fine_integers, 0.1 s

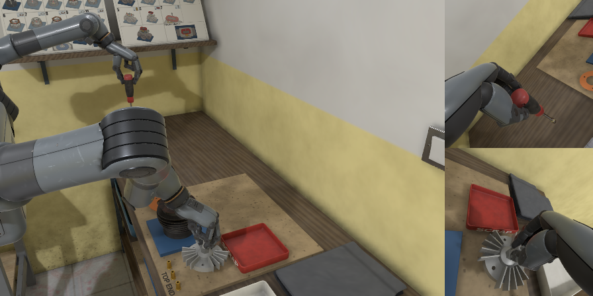R 516 -154 105, -1 0 -100, 80 -60 -1, 2, tips 17 38 123, 24 57 125, 6 55 124, -13 42 57. L 500 447 398, 0 0 -100, -94 34 0, 20, tips 16 -28 124, 25 -67 125, 6 -61 123, -14 -43 57. Base. Camera 223 -862 738, 40 81 -43, 89 -45 -2
51561,-15391,10517,-28091,-14004,188,178,1744,3786,12293,2440,5721,12481,560,5508,12434,-1348,4214,5696,49979,44709,39782,-18024,25725,79,1986,1622,-2760,12355,2536,-6737,12499,560,-6056,12337,-1358,-4313,5672,0,0,0

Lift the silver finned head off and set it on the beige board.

51442,-15356,8103,-28102,-13988,133,0,1919,5399,11738,2356,4880,12150,560,4802,12099,-1325,4135,5739,49904,44731,39844,-18023,25724,76,501,1916,-4159,11972,2440,-5479,12102,460,-5856,12237,-1350,-4322,5674,0,0,-2
